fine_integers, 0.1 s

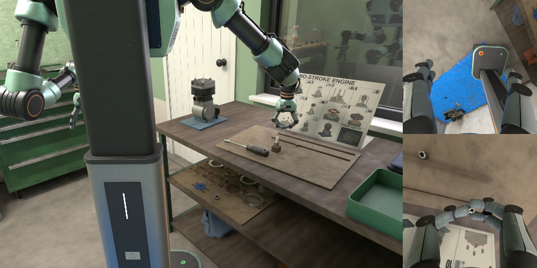R 402 -606 51, 0 -1 -100, 42 91 0, 0, tips 0 -9 129, 12 7 130, -12 6 130. L 277 254 132, 0 0 -100, 0 -100 0, 126, tips 0 75 145, 12 -74 147, -12 -74 147. Base. Camera -784 -250 540, 92 3 -40, 2 -100 -2
40175,-60575,5122,6796,30642,-72,0,0,-945,12879,1151,665,13040,-1151,643,13049,27655,25361,13175,31384,-19,-26,12610,0,7510,14547,1152,-7406,14655,-1152,-7406,14655,0,0,0

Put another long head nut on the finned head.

44487,-57988,8037,4019,31106,0,0,0,-799,12811,1151,537,12932,-1152,508,12965,27707,25354,13170,31364,-34,-34,12610,0,7510,14546,1151,-7409,14653,-1152,-7409,14653,2,1,-1
